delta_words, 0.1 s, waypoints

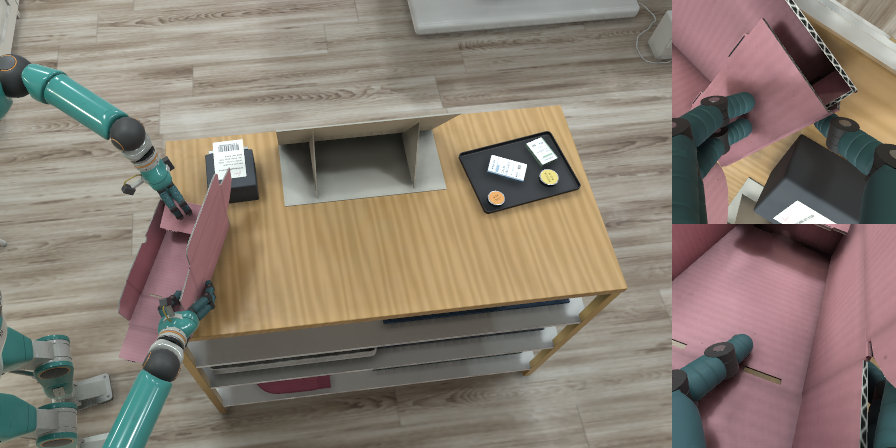R -323 1358 542, 6 49 87, 96 -27 9, 58, tips 0 -33 144, 12 47 146, -12 38 147. L -364 1304 747, 29 94 -20, -48 32 81, 46, tips 0 32 146, 12 -30 146, -12 -33 147. Base. Camera 2203, 1 88 47, 100 -1 0

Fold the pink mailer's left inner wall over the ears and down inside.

R left 1 down 13 near 1 tipnear 1 open 1t500494501i500494500m500500500 L left 1 down 10 near 6 tipaway 8 cw 17 tipleft 10 close 2t500499500m500503500
